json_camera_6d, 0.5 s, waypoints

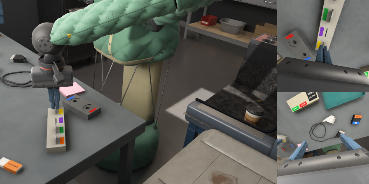R -496 -264 881, -9 86 51, -68 -43 60, 110. L -256 38 787, -9 86 51, -96 6 -28, 2. Camera 503, 9 -86 -50
{"right": {"position": [-0.496, -0.264, 0.881], "rotation": [-0.729, 0.288, -0.621, -0.679, -0.428, 0.597], "gripper": 0.110}, "left": {"position": [-0.256, 0.038, 0.787], "rotation": [0.269, 0.514, -0.815, -0.959, 0.060, -0.278], "gripper": 0.002}}

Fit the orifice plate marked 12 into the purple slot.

{"right": {"position": [-0.496, -0.264, 0.881], "rotation": [-0.728, 0.288, -0.622, -0.679, -0.427, 0.598], "gripper": 0.110}, "left": {"position": [-0.254, 0.029, 0.781], "rotation": [0.269, 0.513, -0.815, -0.958, 0.059, -0.279], "gripper": 0.000}}
